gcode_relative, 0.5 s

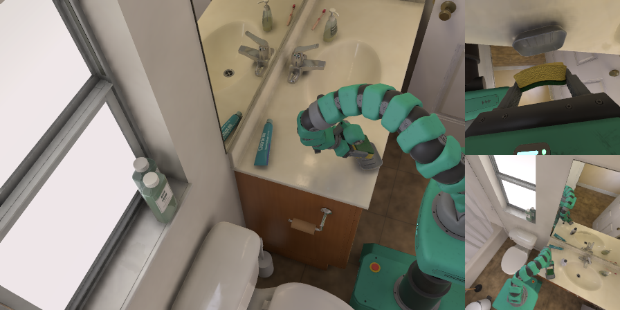R 388 -214 450, -67 -47 -57, 58 -82 0, 78. Camera 312 770 1759, 32 -49 -81, -91 -39 -12

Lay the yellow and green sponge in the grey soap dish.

G91 G1 X-11.5 Y-10.5 Z-13.2 A0.1 B0.1 C-0.6 S76.0
